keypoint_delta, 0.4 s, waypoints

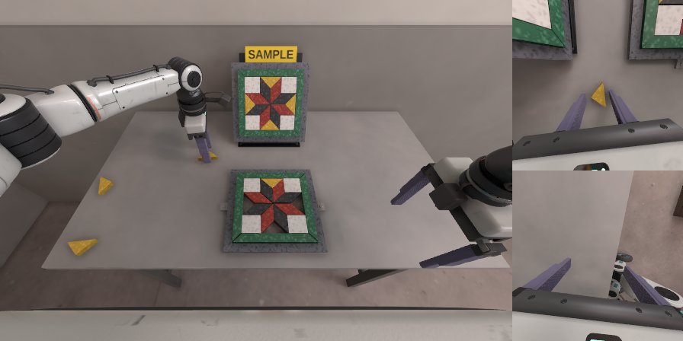R 340 413 156, 0 100 0, 0 0 -100, 128. L -162 477 442, 0 100 0, 13 0 -99, 55. Base. Head 0 53. Camera 500, 0 79 61, 100 0 0

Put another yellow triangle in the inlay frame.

R500500500500500504500500495 L501500500492500554507500444 E500499
